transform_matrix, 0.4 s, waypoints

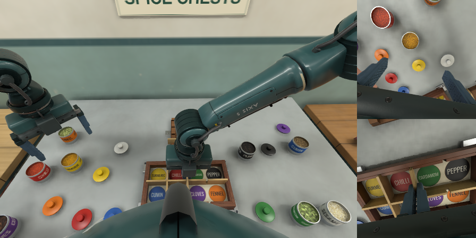R 326 -25 44, 0 0 -100, 2 -100 0, 4. L 367 301 149, 0 0 -100, 70 -71 0, 110. Base. Head 0 46. Camera 110 0 501, 70 0 -72, 0 -100 0
right matrix: 1.000 0.019 -0.005 0.326 0.019 -1.000 0.001 -0.025 -0.005 -0.001 -1.000 0.044; gripper: 0.004
left matrix: 0.710 0.704 0.000 0.367 0.704 -0.710 -0.002 0.301 -0.001 0.002 -1.000 0.149; gripper: 0.110
base: 0.000 0.000 0.000
head: -0.001 0.801

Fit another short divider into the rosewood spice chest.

right matrix: 1.000 0.019 -0.005 0.326 0.019 -1.000 -0.001 -0.025 -0.005 0.000 -1.000 0.035; gripper: 0.000
base: 0.001 0.000 0.000
